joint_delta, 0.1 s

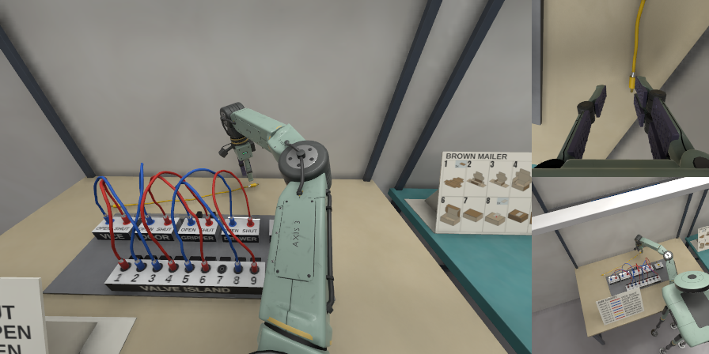R joints 17 112 -103 58 -73 94 -76, 873 94 93, 5 -14 -99, 92 40 -1, 40. Torso joints 618. Base. Camera 244 3 515, 82 2 -57, 3 -100 0

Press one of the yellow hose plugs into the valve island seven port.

R468481474467468486496500 B500500500
